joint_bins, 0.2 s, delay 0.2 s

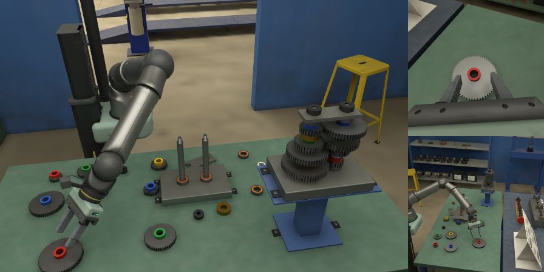R joints 60 62 -52 86 8 23 60, -115 -673 64, -61 -36 -71, -51 86 1, 56. Torso joints 476. Base. Camera 170 -1362 797, 12 83 -55, 99 -16 -2

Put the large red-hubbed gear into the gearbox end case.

130 132 129 127 128 125 129 129 128 128 128 128
